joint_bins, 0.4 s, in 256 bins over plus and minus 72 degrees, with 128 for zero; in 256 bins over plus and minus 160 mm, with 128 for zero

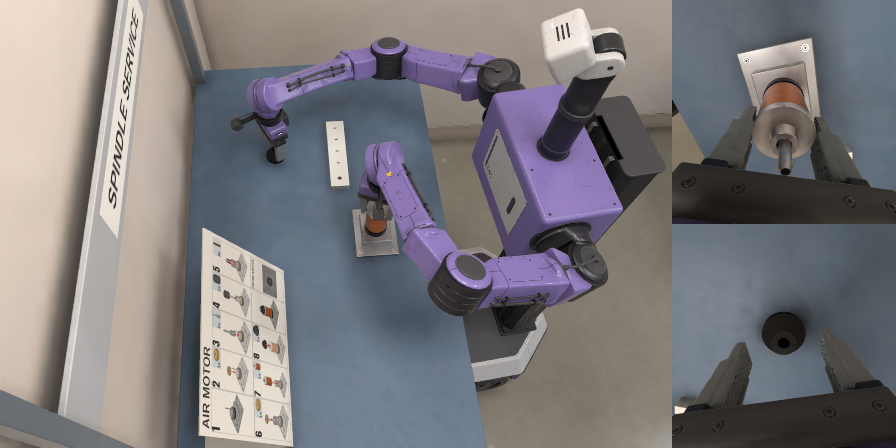R joints 75 43 112 65 -66 -117 -142, 622 -338 51, 0 0 -100, 35 -94 0, 72. L joints 115 11 75 101 -41 -91 -6, 397 -51 121, 1 0 -100, 88 -47 1, 56. Torso joints 721. Base. Camera 622 618 1354, -8 -46 -88, -98 18 0

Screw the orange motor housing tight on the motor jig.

128 128 128 128 128 128 128 194 112 131 143 128 121 109 56 125 127 128 128 128
